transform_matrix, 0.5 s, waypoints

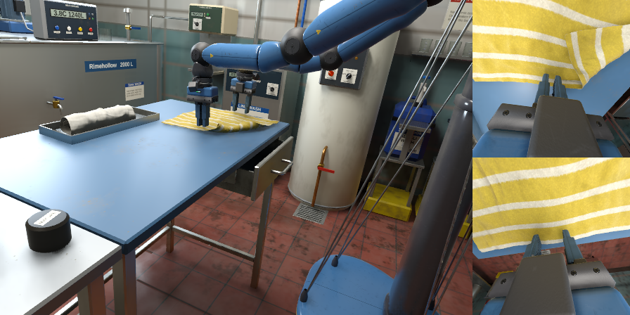R 662 -123 890, 1 0 -100, 100 1 1, 45. L 673 172 891, -7 0 -100, -100 -1 7, 12. Base. Camera 136 1099 1194, 37 -85 -37, -90 -43 10
right matrix: -0.014 1.000 0.011 0.662 1.000 0.014 -0.002 -0.123 -0.002 0.011 -1.000 0.890; gripper: 0.045
left matrix: 0.014 -0.997 -0.074 0.673 -1.000 -0.014 0.001 0.172 -0.002 0.074 -0.997 0.891; gripper: 0.012
base: 0.000 0.000 0.000

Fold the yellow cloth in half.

right matrix: -0.013 1.000 0.012 0.663 1.000 0.013 -0.002 -0.121 -0.002 0.012 -1.000 0.870
left matrix: 0.016 -0.997 -0.075 0.666 -1.000 -0.016 0.001 0.173 -0.003 0.075 -0.997 0.872; gripper: 0.032
